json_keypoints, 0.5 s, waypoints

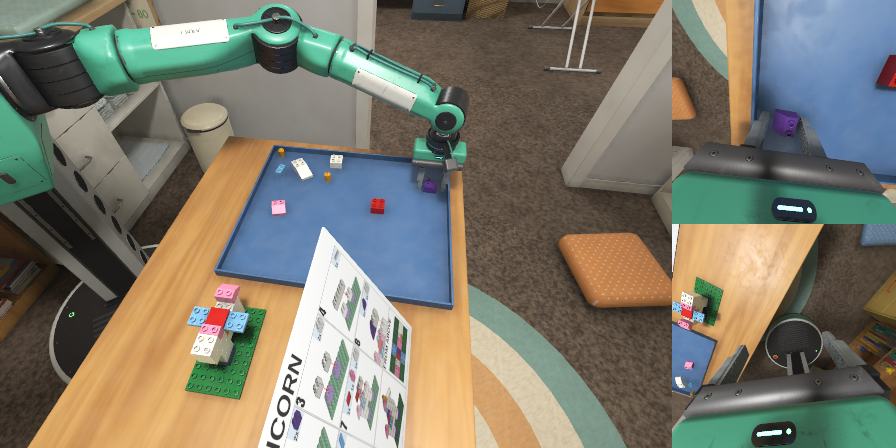R 499 10 1102, 0 0 -100, 0 -100 0, 110. L 429 875 799, -1 1 -100, -65 -76 0, 44. Base. Camera 865 385 1398, -57 29 -77, 49 87 -3
{"right": {"points": [498.5, 10.5, 1221.7, 498.5, 75.5, 1101.7, 498.5, -54.5, 1101.8]}, "left": {"points": [430.0, 873.3, 918.9, 407.9, 850.6, 798.9, 449.5, 898.7, 799.0]}, "base": [0.0, 0.0, 0.000]}

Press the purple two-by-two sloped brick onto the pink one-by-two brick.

{"right": {"points": [498.3, 10.2, 1221.8, 498.3, 75.3, 1101.8, 498.3, -54.7, 1101.7]}, "left": {"points": [429.9, 872.2, 918.9, 415.4, 858.3, 798.8, 442.3, 889.3, 799.0]}, "base": [0.1, 0.0, 0.000]}
